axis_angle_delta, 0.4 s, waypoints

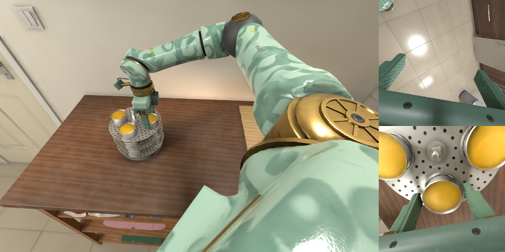R 485 -358 166, -1 -1 -100, 55 -84 0, 66. L 350 208 328, -19 48 -86, 4 88 48, 110. Base. Head -53 46. Camera 87 -65 614, 42 -56 -72, -80 -60 0

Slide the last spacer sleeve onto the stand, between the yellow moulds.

right position: -0.2 -1.1 3.8; rotation: 0.14 -0.21 -0.97 4.2
left position: 0.0 0.0 0.0
base: 0.0 0.0 0.0
